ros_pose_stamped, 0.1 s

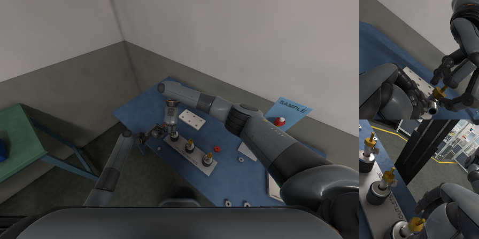R 508 33 125, 0 0 -100, -98 18 0, 39, tips 17 19 124, 26 74 125, 6 74 124, -13 40 66. L 501 69 85, -13 -96 -25, -99 13 0, 0, tips 23 -44 81, 23 -47 123, 6 -44 75, -13 -40 67. Base. Head 0 52. Camera 125 2 695, 62 0 -79, 0 -100 0
right_pose: {position: {x: 0.5081, y: 0.0333, z: 0.1246}, orientation: {x: 0.642, y: -0.767, z: 0.000, w: 0.001}}
right_gripper: {position: 0.0387}
right_thumb: {thumb_x: 0.0168, thumb_y: 0.0190, thumb_z: 0.1235}
right_index: {index_x: 0.0260, index_y: 0.0743, index_z: 0.1250}
right_middle: {middle_x: 0.0056, middle_y: 0.0740, middle_z: 0.1241}
right_ring: {ring_x: -0.0131, ring_y: 0.0401, ring_z: 0.0663}
left_pose: {position: {x: 0.5013, y: 0.0690, z: 0.0849}, orientation: {x: 0.521, y: -0.596, z: 0.403, w: 0.459}}
left_gripper: {position: 0.0000}
left_thumb: {thumb_x: 0.0235, thumb_y: -0.0444, thumb_z: 0.0806}
left_index: {index_x: 0.0235, index_y: -0.0471, index_z: 0.1233}
left_middle: {middle_x: 0.0056, middle_y: -0.0440, middle_z: 0.0753}
left_ring: {ring_x: -0.0131, ring_y: -0.0401, ring_z: 0.0667}
base: {forward: 0.0000, left: 0.0000, turn_left: 0.000}
head: {pan: 0.000, tilt: 0.907}

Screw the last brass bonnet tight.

right_pose: {position: {x: 0.5082, y: 0.0326, z: 0.1247}, orientation: {x: 0.642, y: -0.766, z: 0.001, w: 0.001}}
right_thumb: {thumb_x: 0.0164, thumb_y: 0.0194, thumb_z: 0.1235}
right_index: {index_x: 0.0263, index_y: 0.0745, index_z: 0.1247}
right_middle: {middle_x: 0.0056, middle_y: 0.0741, middle_z: 0.1240}
right_ring: {ring_x: -0.0131, ring_y: 0.0400, ring_z: 0.0664}
left_pose: {position: {x: 0.5015, y: 0.0680, z: 0.0849}, orientation: {x: 0.521, y: -0.596, z: 0.402, w: 0.459}}
left_thumb: {thumb_x: 0.0233, thumb_y: -0.0438, thumb_z: 0.0799}
left_index: {index_x: 0.0234, index_y: -0.0467, index_z: 0.1246}
left_middle: {middle_x: 0.0056, middle_y: -0.0436, middle_z: 0.0755}
left_ring: {ring_x: -0.0130, ring_y: -0.0402, ring_z: 0.0666}
